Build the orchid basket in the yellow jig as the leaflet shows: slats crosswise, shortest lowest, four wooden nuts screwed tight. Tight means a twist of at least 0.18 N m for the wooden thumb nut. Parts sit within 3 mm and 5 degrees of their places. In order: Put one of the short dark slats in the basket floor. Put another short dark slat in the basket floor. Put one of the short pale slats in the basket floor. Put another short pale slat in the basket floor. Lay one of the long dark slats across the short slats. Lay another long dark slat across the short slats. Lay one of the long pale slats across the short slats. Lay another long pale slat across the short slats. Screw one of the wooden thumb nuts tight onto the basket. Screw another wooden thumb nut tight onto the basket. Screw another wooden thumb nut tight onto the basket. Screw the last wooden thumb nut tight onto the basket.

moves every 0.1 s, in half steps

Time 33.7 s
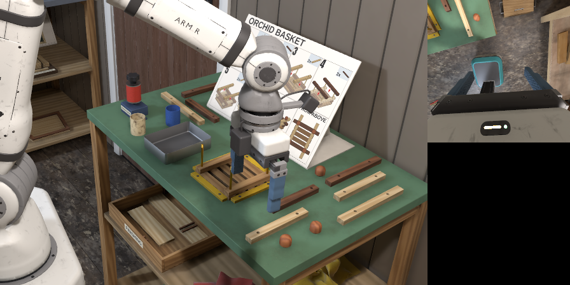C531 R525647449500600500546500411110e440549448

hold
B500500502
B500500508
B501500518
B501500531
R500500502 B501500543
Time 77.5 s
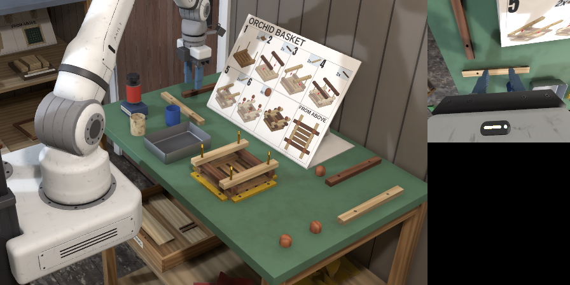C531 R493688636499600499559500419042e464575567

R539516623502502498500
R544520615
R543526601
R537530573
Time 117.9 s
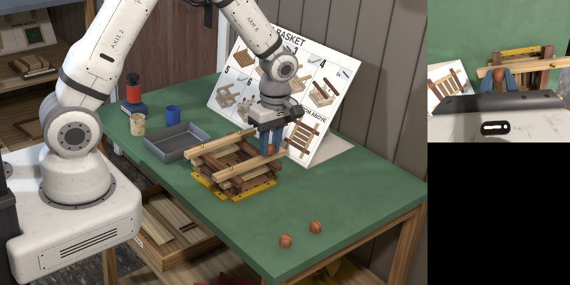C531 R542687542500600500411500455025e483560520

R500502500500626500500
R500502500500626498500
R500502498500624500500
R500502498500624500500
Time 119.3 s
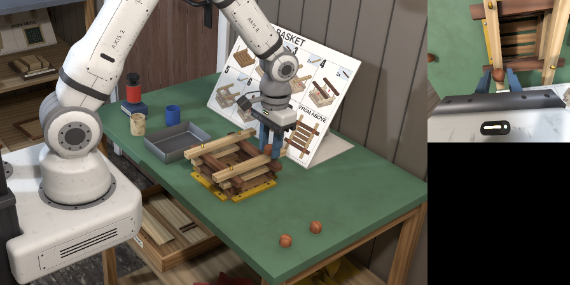C531 R542687542500600500443500582034e483560520

R498500500502376500500
R500500498500376500500
R500500500500376500500
R500500500500374500500
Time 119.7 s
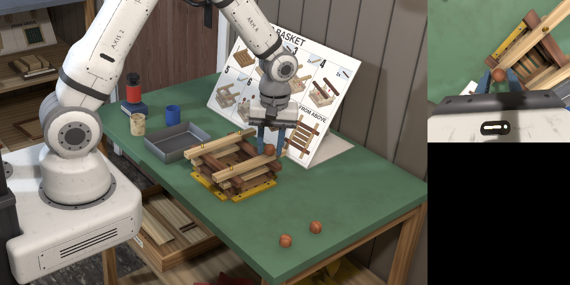C531 R542687542500600500400500498034e483560520

R500500500500374500500
R500498500500376502500
R500498500500376502500
R500500500500376500500
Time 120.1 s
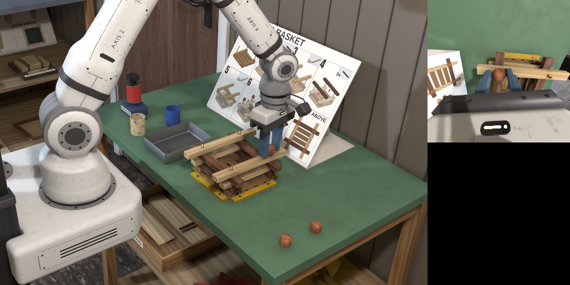C531 R542687542500600500439500420034e483560520

R500500500500376500500
R500500500500374500500
R500500500500374502500
R498500498500376502500
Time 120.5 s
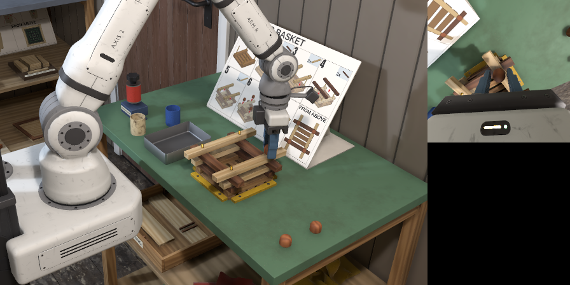C531 R542687542500600500525500403034e483560520

R500498500500376500500
R500498500500376500500
R500498500500374500500
R500500500500374500500
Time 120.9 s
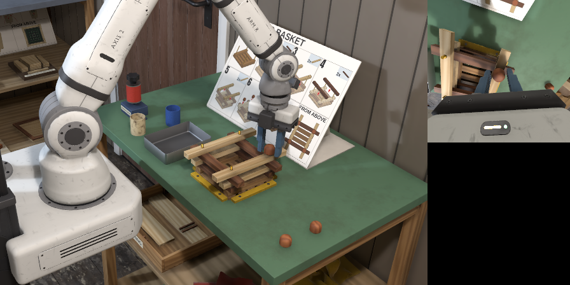C531 R542687542500600500586500449034e483560520

R500500500500376500500
R500500500500376500500
R500500500500376500500
R500500500500376500500
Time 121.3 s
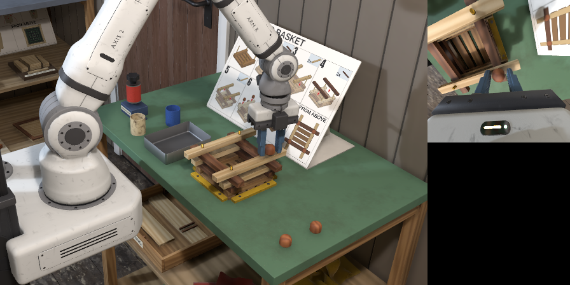C531 R542687542500600500594500535034e483560520

R498498500500376502500
R500498500500374502500
R500500498500374500500
R500500498500384500466
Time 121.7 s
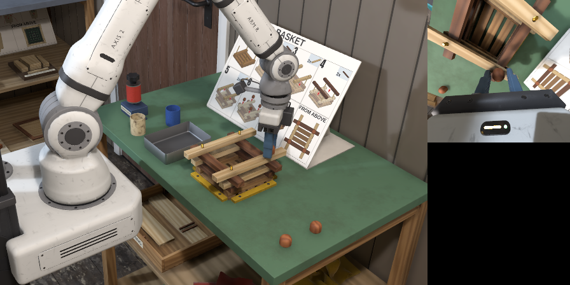C531 R542687542500600500519500598034e483560520

R500500500500426500500
R500500500500470500500
R500500500
hold
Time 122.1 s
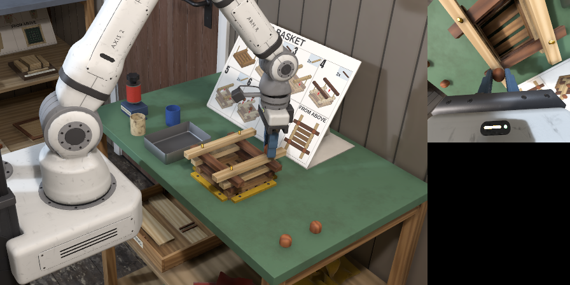C531 R542687542500600500486500599026e483560520

hold
R500500500500510500500
R500500500500550500500
R500500500500596500500
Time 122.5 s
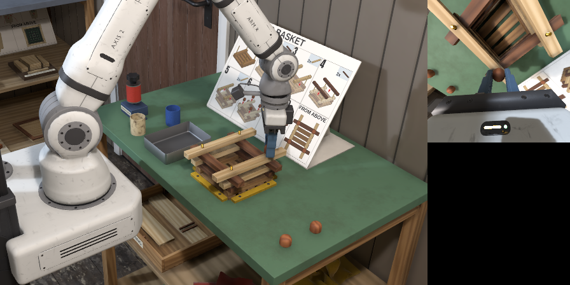C531 R542687542500600500510500600025e483560520

R500500500500620500500
R500500500500624498500
R500500500500624498500
R500500500500624500500
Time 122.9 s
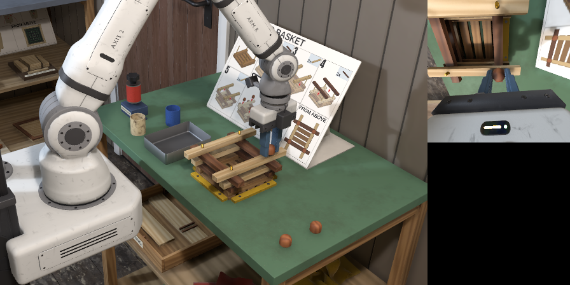C531 R542687542500600500577500564025e483560520

R500500500500624500500
R500500500500626498500
R500500500500626498500
R500500500500624500500
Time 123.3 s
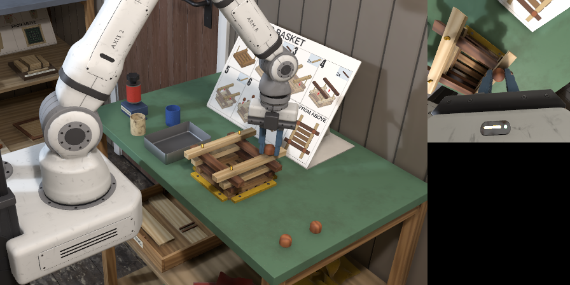C531 R542687542500600500595500469025e483560520

R500500500500624500500
R500500500500626500500
R500500500500626500500
R500500500500624500500
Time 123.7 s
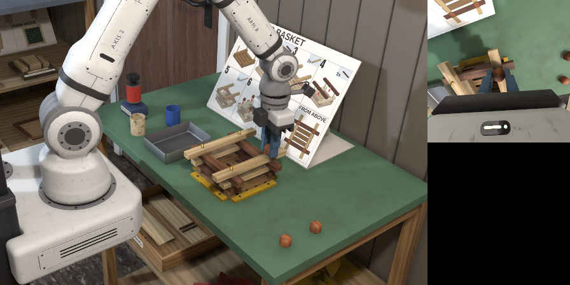C531 R542687542500600500535500406025e483560520

R500500500498624500500
R500500500498626500500
R500500500500626498500
R500500500500624498500
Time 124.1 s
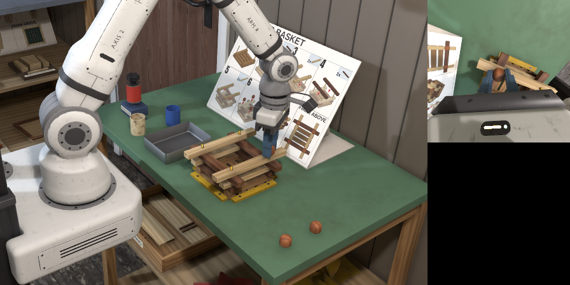C531 R542687542500600500448500415025e483560520

R500500500500624500500
R500500500500624500500
R500500500500626500500
R500500500500626500500
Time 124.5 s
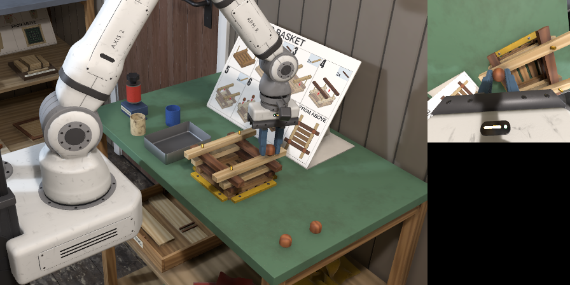C531 R542687542500600500403500476025e483560520

R500500500500624500500
R500500500500624500500
R500500500498626500500
R500500500498618500510
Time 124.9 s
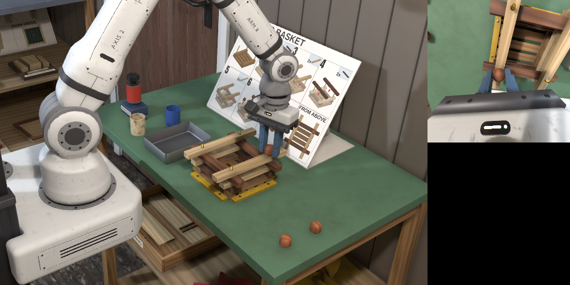C531 R542687542500600500428500569025e483560520

R500500500500574500509
R500500500500528498500
hold
R498500500500500500500
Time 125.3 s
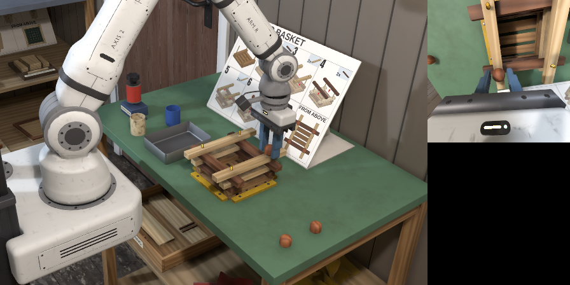C531 R542687542500600500445500584034e483560520

hold
hold
hold
R500498500500450500500
R500498500500400500500
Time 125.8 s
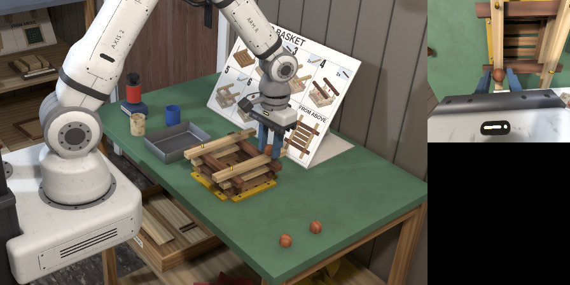C531 R542687542500600500428500569034e483560520

R500498500500376500500
R500500500500376500500
R500500500500376500500
R500500500500376500500
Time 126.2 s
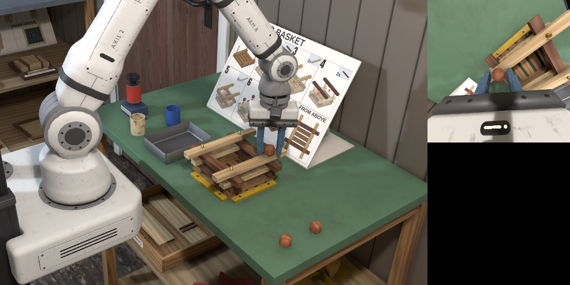C531 R542687542500600500401500487034e483560520

R500500500500374502500
R500500500500374502500
R500500500500376500500
R500498498500376500500
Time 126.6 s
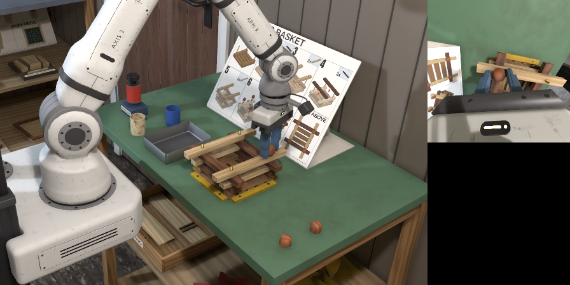C531 R542687542500600500449500414034e483560520

R500498500500376500500
R500500500500376502500
R500500500500376502500
R500500500500374500500
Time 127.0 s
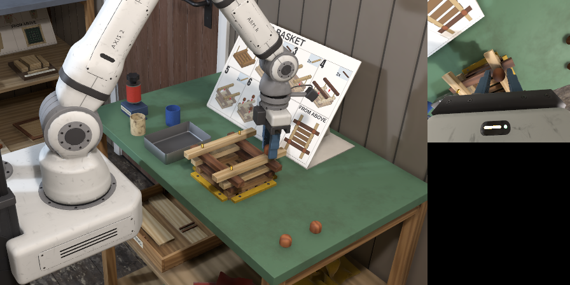C531 R542687542500600500535500406034e483560520

R500498500500374500500
R500498500500376500500
R500500500500376500500
R500500498500376500500
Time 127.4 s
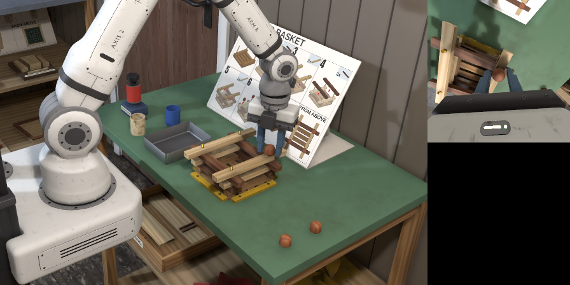C531 R542687542500600500595500469034e483560520

R500500500500374500500
R500498500500374500500
R500500500500376502500
R498500500500376502500
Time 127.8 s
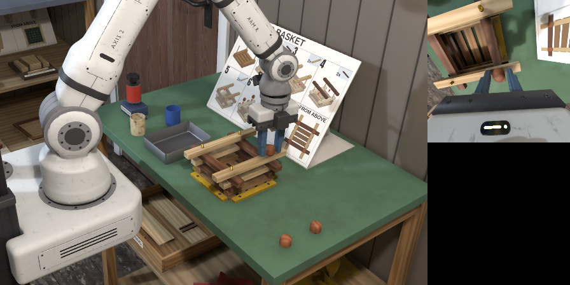C531 R542687542500600500589500546034e483560520

R500500500500376500500
R500498500500376500500
R500498500500376500500
R500500500500382500466
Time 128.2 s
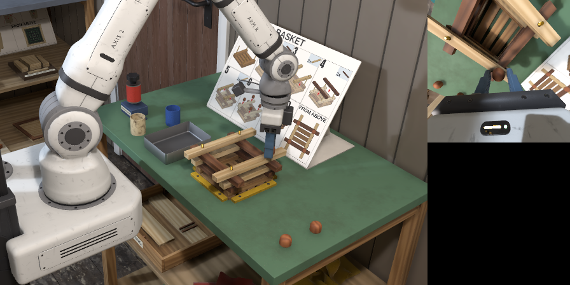C531 R542687542500600500509500600034e483560520

R500500500500424500500
R500500500500470500500
hold
hold
hold
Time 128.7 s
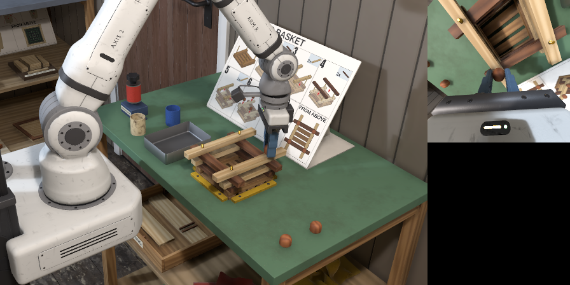C531 R542687542500600500486500599025e483560520

R500500498500510500500
R500500498500550500500
R500500500500596500500
R500500500500620500500
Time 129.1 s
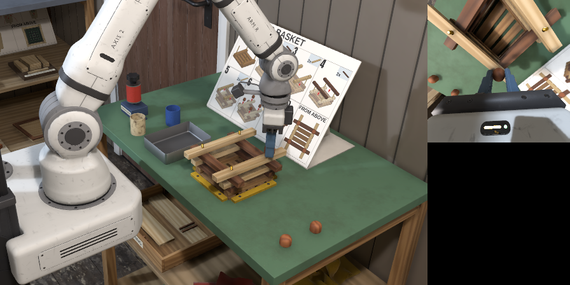C531 R542687542500600500510500600025e483560520

R500500500500624498500
R500500500500624498500
R500500500500624498500
R500500500500626500500
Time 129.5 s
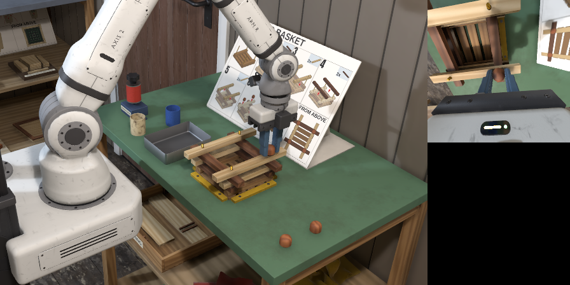C531 R542687542500600500589500545025e483560520

R500500500500626500500
R500500500500624498500
R500500500500624498500
R500500500500624498500
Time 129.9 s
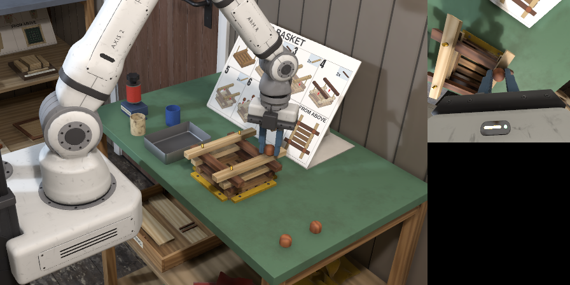C531 R542687542500600500591500459025e483560520

R500500500500626500500
R500500500500626500500
R500500500500624500500
R500500500500624498500
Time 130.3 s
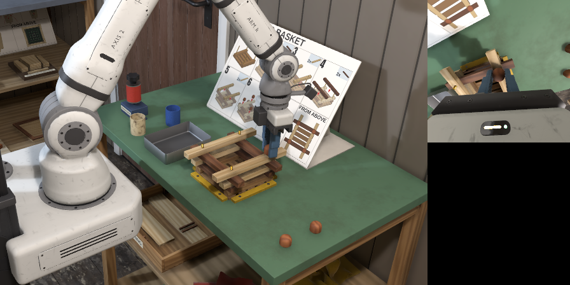C531 R542687542500600500524500403025e483560520

R500500500500626498500
R500500500500626500500
R500500500500624500500
R500500500500624500500
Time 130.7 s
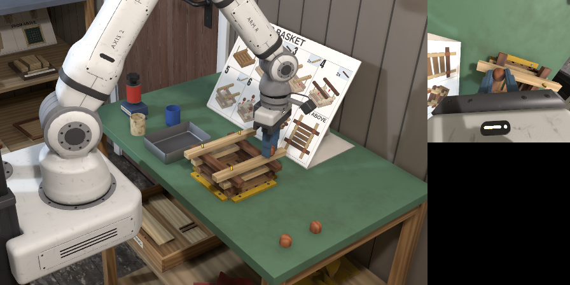C531 R542687542500600500439500421025e483560520

R500500500500624500500
R500500500500626500500
R500500500500626500500
R500500500500624500500
